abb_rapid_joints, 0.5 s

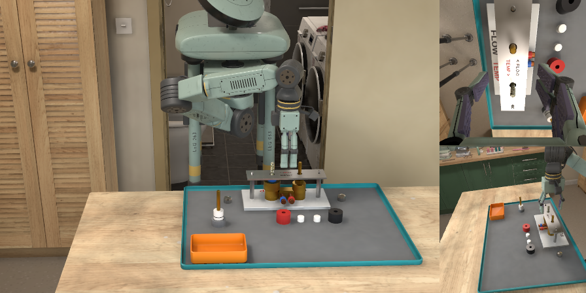R joints 41 117 -67 103 -58 104 -19, 623 134 148, 0 0 -100, 100 0 0, 75. Torso joints 579. Base. Camera 2307 -104 879, -92 2 -38, 3 100 0
MoveAbsJ [41.4,116.5,-67.1,103.3,-58.0,103.6,-18.7], vmax, fine, tool0;
g_MoveTo 75.2;
Set_torso [579.1];
Set_base [0.0,0.0,0.0];

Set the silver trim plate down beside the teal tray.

MoveAbsJ [42.1,113.6,-70.1,108.0,-60.9,99.9,-17.4], vmax, fine, tool0;
g_MoveTo 63.6;
Set_base [0.0,-0.1,0.0];
